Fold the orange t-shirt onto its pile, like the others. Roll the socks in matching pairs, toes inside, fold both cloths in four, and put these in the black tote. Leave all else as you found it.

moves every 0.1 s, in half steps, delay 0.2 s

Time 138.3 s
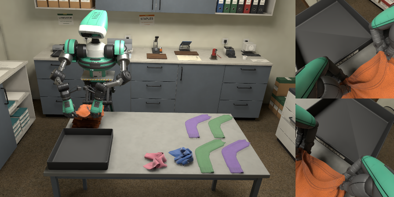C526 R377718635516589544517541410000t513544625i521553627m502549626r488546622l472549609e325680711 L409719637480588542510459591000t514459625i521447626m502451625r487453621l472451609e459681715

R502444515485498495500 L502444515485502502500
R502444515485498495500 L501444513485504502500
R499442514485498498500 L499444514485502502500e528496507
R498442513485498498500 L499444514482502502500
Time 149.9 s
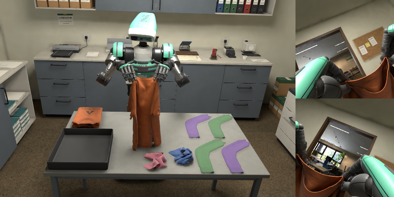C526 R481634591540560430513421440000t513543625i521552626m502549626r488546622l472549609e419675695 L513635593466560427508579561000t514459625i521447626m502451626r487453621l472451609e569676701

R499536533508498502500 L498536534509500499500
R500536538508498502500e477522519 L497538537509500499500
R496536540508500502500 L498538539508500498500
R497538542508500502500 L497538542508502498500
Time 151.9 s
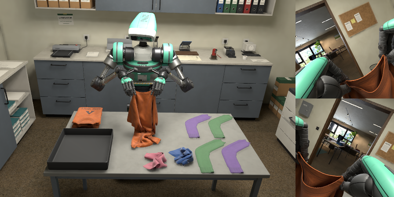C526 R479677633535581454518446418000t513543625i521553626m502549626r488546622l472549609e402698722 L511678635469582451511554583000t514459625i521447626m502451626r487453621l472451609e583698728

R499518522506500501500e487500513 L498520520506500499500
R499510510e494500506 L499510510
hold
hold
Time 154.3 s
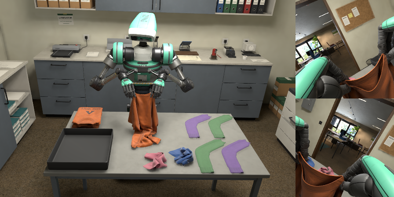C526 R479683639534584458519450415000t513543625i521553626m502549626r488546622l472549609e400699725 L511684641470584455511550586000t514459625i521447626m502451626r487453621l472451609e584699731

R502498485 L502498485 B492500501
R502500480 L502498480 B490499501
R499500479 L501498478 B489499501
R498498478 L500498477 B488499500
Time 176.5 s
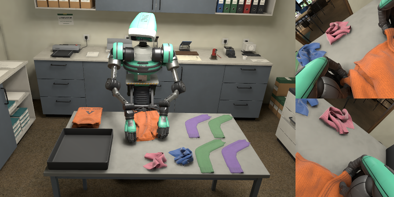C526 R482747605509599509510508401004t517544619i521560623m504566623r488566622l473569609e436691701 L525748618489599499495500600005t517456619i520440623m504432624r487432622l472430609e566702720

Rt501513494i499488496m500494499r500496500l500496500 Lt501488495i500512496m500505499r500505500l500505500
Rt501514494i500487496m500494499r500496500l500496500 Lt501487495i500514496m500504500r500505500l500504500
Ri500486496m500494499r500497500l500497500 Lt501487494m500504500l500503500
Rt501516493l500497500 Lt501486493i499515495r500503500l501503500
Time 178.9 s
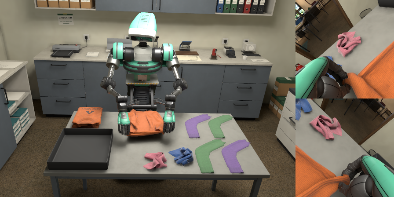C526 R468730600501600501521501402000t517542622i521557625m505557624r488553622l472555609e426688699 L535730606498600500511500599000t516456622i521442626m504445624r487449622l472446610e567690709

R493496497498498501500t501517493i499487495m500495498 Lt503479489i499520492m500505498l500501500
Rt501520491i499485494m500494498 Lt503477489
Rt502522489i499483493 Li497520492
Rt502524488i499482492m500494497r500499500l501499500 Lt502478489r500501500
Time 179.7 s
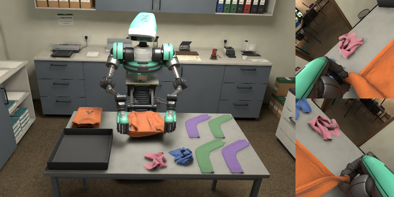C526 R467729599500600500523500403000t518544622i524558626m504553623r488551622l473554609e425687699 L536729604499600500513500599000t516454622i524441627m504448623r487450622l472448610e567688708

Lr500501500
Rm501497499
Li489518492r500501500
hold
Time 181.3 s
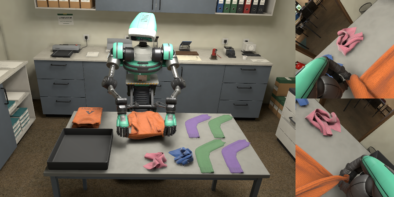C526 R467735597500600505517505402000t518545622i526558626m505552623r488550622l472552609e429686697 L537735602500600505507495600000t514449620i529447626m504447624r487452622l472450610e563687705

R499528498503504501500 L501532497
R497528499 L502532499i498521491m501509496
R497526499 L502528499
R498520501 L502520499
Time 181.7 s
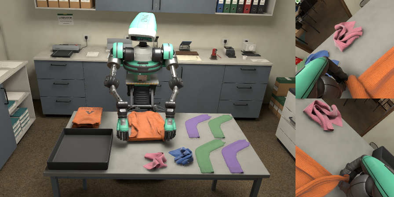C526 R467742597499600509513509401000t518545622i526558626m505552623r488550622l472552609e435683696 L536743601500600509504491600000t508448619i519443627m503444626r487452622l472450610e558685703

R498512501 L502510499
L503504501
hold
hold
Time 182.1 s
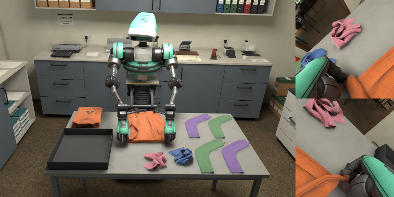C526 R467745597499600509513509401000t518545622i526558626m505552623r488550622l472552609e436684696 L537746600500600509504491600000t507448619i518443627m503443626r487452622l472450610e556685702

hold
Rt500520491i494482493m500497499r500501500l500501500 Lt510485493i501520492m502509496r500499500l500499500
Rt499509496i495488495m500499500r500503500l500503500 Lt509496499i502513495m501506497r500496500l500496500
Rt498497501i496494498m500502501r500505500l500505500 Lt507508504i503505498m501503499r500493500l500494500
Rt498492502i498497499m500503502r500505500l500505500 Lt506512505i503501499m501501499r500493500
Rt498492503i498496499m500503502 Lt507513505i501501499l500495500
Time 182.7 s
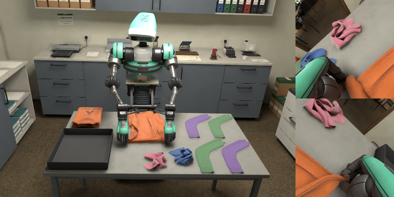C526 R467745596499600509513509401000t517545622i523559626m504552623r488552622l472554609e436684696 L537746601500600508504492600000t507450620i519444627m503443626r487450621l472448609e556685703

Rt499494502i498496499m500503502 Lt508509503i501501499
Rt499493501i498500499m499505501r500503500l500503500 Lt505506501i501498499m500498500r500497500l500496500
Rt500497500i499501499m500503500 Lt501502500
Rt501500500 Li500498500m500498500
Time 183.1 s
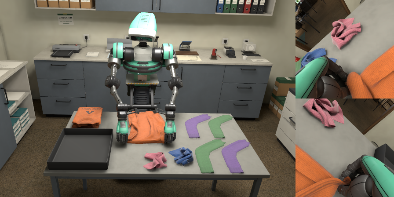C526 R467745596499600509513509401004t515537625i521556626m504556626r488556622l472558609e436684696 L537746601500600508504492600004t516464625i521445625m504444625r487444621l472442609e557685703

Ri501502500
Rt500499500i501503501m500502500r500503500l500503500 Lt499502500i500497501m500497500r500497500l500497500
Ri501503501
Rl500502500
Ri500501500
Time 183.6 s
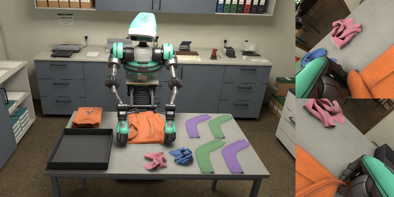C526 R467745597499600509513509401011t515534625i521559626m504560626r488560622l472562609e436684696 L537746601500600508504492600011t515466625i521440626m504440625r487440621l472438610e557685703

Rt500498500i500503500m500502500r500502500l500502500 Lt500502500i500498500m500498500r500498500l500498500
R500498500 L500498500
Lm500498500
Rr500501500
hold
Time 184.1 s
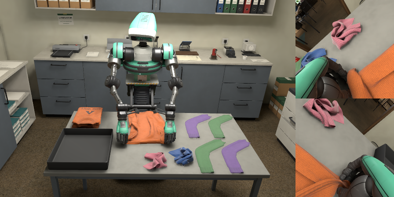C526 R467744596499600509513509401015t515532625i521562626m504562626r488562622l472565609e436684696 L537746601500600508504492600015t515468625i522438626m504438625r487438621l472436610e557685703

hold
Rt500497500i500502500m500503500r500502500l500503500 Lt500503500i499497500m500498500r500497500l501497500
hold
R500498500r500502500 L500498500
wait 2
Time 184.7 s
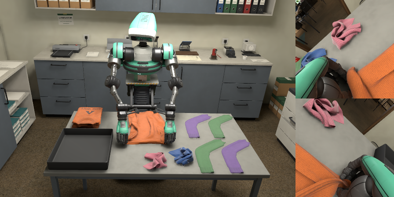C526 R467744596499600509513509401021t514529625i521565626m504565626r488565622l472568609e436683696 L537746600500600508504492600021t515471625i521435626m504436625r487435621l473433610e557685703

hold
Rt501498500i500502500m500502500r500502500l500502500 Lt500502500i500498500m500497500r500498500l500498500
L498498501
R500498500i500502500
L500498500
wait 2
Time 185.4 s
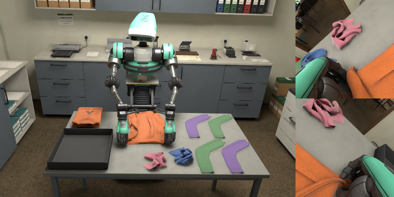C526 R467744596499600509513509401025t515527625i521567626m504567626r488567622l472569609e436683696 L537745601500600508504492600025t515473625i521433626m504433626r487433621l473431610e557685703

Rt500497500i500503500m500503500r500503500l500503500 Lt500503500i500498500m500498500r500497500l500497500
R500498500 L500498500
Rr500502500
hold
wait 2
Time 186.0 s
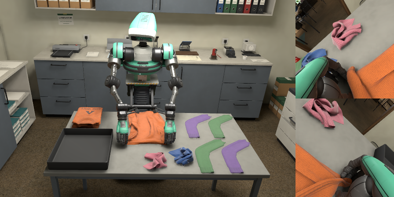C526 R467744596499600509513509401031t515524625i521570626m504570626r488570622l472572609e436683695 L537745600500600508504492600030t515476625i521431626m504431626r487430622l473428610e557684702

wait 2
R500498500t500498500i500502500m500502500r500502500l500502500 Lt500502500i500497500m500498500r500498500l500498500
L500498500
R500494500t500496500i500504500m500504500r500504500l500504500 L500494500t500503500i500497500m500497500r500497500l500497500
R500490500 L502490499t501503500i500497500m500497500r500497500l500497500
R498482501t500496500i500503500m500503500r500504500l501503500 L504482500t501503500m500497500l500497500
R497472499t500496500i500503500m500503500r500503500l501503500 L507472500t500504500i500496500m500496500r500497500l500496500
R496464500t500496500i500503500m500503500r500503500l500503500 L510464501
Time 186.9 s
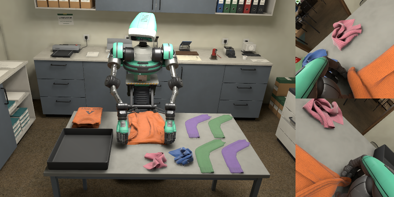C526 R467743596499600509513509401038t515521625i521574626m504574626r488574622l472576609e435683695 L537744600500600508504492600036t515479625i521427626m504428626r487426622l473425610e557684702

R497456499t500496500i500503500m500504500r500503500l500504500 L513456502t500504500i500496500m500496500r500496500l500496500
R496454500i500503500r500503500e482490494 L510454501
R496456500500498500500t500497500i500503500m500503500r500504500l500503500 L506456501500502500500t500504500i500496500m500496500r500496500l500497500e517488497
R497460502500496500500i500503500l500502500 L502460503502504499500e518488498
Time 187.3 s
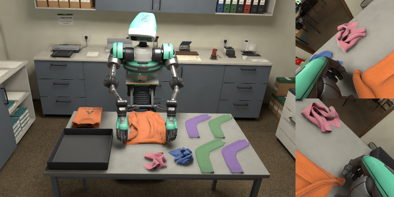C526 R466736596499600509513509401046t515516625i521577626m504577626r488577622l472580609e433683695 L539737600500600508504492600045t515483625i521423626m504423626r487423622l473421610e560684703

R495464508500492500500 L501464509502508499500l500498500
R496466517500490500500t500499500l500501500 L499466517500510500500r500499500
R496466524500490500500 L499466524500510500500
R497466530500490500500t500499500m500501500l500501500 L498466532500510500500t500501500
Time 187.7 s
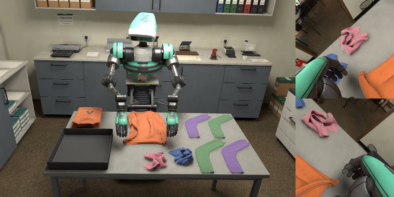C526 R465727597498600508516508402051t515514625i521580626m504580626r487581622l472583609e429682695 L540728601501600509507491599052t515486625i521420626m504419626r487419622l473417610e563682702

R494466536502490499500 L497466537501510502500
R494468544502492499500r500501500 L498466543501508502500m500499500r501499500l500499500
R495466550500492500500 L498468550500508500500
R495468557500490500500t500499500i500501500 L495466557500510500500t500501500i500499500r500499500
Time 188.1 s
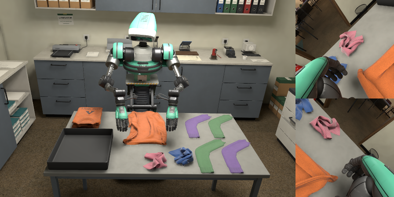C526 R464719604498600508525508403053t515513625i521581626m504581626r487581622l472584609e421685699 L539720608501600508515492599053t515487625i521419626m504419626r487419622l473417610e571686707

R492468564502490499500 L496466563502510499500
R493468570503490501500m500501500l500501500 L496466570503510501500
R494468574503490501500 L495468576501510502500
R493468580502490499500r500501500e453508531 L494470579501510502500m500499500r500499500
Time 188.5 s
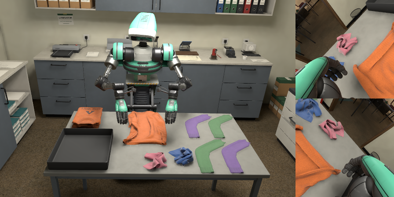C526 R463713615498600507530508405054t515512625i522581626m504581626r487582622l472584609e414689703 L539714619502600508521492597054t515488625i521419626m504419626r487418622l473416610e577688712

R492470587502492499500 L493470584502510499500
R493470591502492499500t500499500i499501500 L493468591502510499500t500501500i500499500l500499500
R493470596502490499500 L493468596503510501500
R492470599501490502500i500501500m500501500 L492470599503510501500
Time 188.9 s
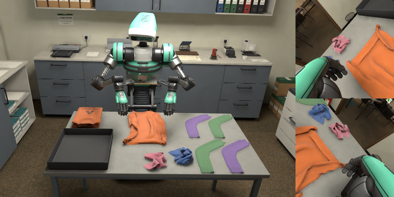C526 R462707632497600507537508407055t515512625i522582626m504582626r487583622l472585609e404691710 L537707636502600507528492596055t515488625i521419626m504418626r487417622l473416610e585691721

R493472603503490501500 L493470603503510501500
R494474593502492499500 L492474594503508501500
R495480571502494499500 L493480572502506499500
R497490544503496501500 L496488543
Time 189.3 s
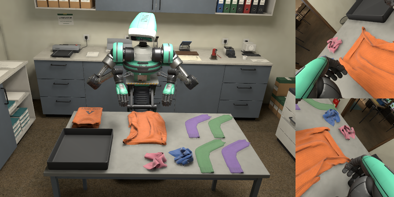C526 R461700656496600507544508411056t515511625i521582626m504583626r487583622l472585609e393693721 L536700660503600507536492593056t515489625i521418626m504418626r487417622l472415610e595692732

R499496517 L498496515503502501500
L500500500
hold
hold
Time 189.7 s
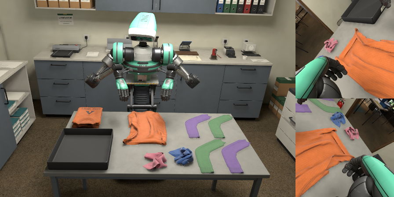C526 R460698664496600507546509412056t515511625i521583626m504583626r487583622l472585609e392692723 L535698668504600508538491592056t515489625i521418626m504418626r487417622l472415610e596691735

R501502506499494498500 L498502508498506501500
R503506512498486497500m500499500 L496506517498514504500
R504512518497480495500 L495510522496522505500
R506516522497476495500r500499500l500499500 L495514526496528505500l500501500
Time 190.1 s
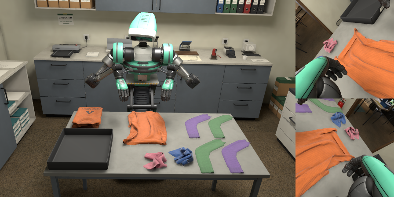C526 R460698665496600507549508413056t515511625i521583626m504583626r487583622l472585609e391693725 L535698669503600507541492591056t515489625i521418626m504418626r487417622l472415610e597692737

R505518523497474495500t501505499i500498499m500498499 L494518529497532507500
R504520521496474493500t500501500i500499500m500499500 L495520526497532507500m500501500r500501500
R504522518496474493500t500503500i500498500m500499500 L494522525495530508500t501496499i500502499m500502499
R504524518497474495500t500499500i500499500r500499500l500499500 L494522525496530505500t500499500i500501500m500501500
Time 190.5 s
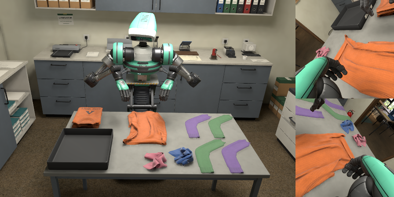C526 R461701669498600505562505422054t515512625i521582625m504582625r487582622l472584609e388693730 L534701673501600505557496582056t515489625i521418626m504418626r487417622l473416610e600692743

R504526518497474495500 L496524524496532505500t500497500i500502500m500501500
R503528517496474493500r500499500 L496526521497532507500t500501500i501500500l500501500
R502530515496474493500 L495530519497530507500i500500499
R504530514496474493500t500501500r500499500l500499500 L495530519497530507500r500501500
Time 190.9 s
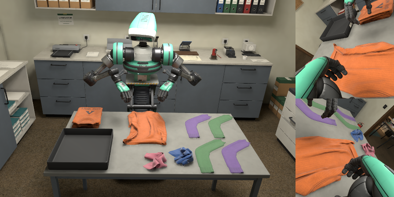C526 R463707673503600502578499437052t515513624i521580625m504581625r487581622l472583609e384693738 L532707679497600502577501564052t515486625i521419626m504419625r487418622l472416610e603692752

R504530514497472495500m500499500 L495530519497530507500
R503532512497472495500r500499500 L496532517494530506500i500500501
R502534511497474495500t500505500i500497500m500498500 L496534517494530506500t500499500
R504534510496474493500t500501500i500499500r500499500l500499500 L495534515496532505500r500501500l500501500
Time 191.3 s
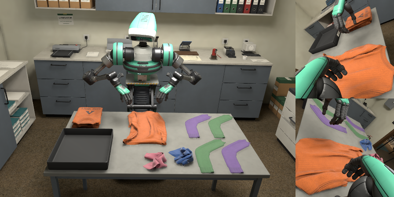C526 R464713676507600500588494452052t515514624i521580625m504580625r488581622l472582609e382693742 L531712683492600501588506548053t515487624i521419625m504419625r487419622l473417610e604692756

R504534510496474493500t500504500i500498500m500498500 L497536514497532507500i500501500m500501500
R502536508497474495500t500499500m500499500r500499500 L497536511497530507500
R501536506497474495500r500499500 L497536511496530505500
R503536505497474495500t500499500r500499500l500499500 L496536509496532505500i500501500
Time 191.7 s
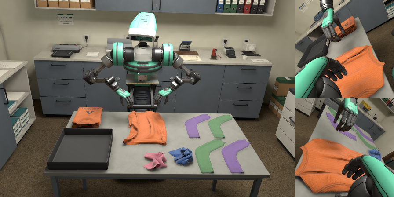C526 R464721678512599499596488473046t515517624i521578625m504578625r488580622l472581609e382694745 L530721686487599500597513523052t515487624i521420626m504420625r487419622l473418610e602694758

R502536503497474495500r500499500 L495538508496530505500t500499500
R501538502497478495500 L497540507496526505500
R503544501498486497500 L497544507
R503548501 L497548507500504500500
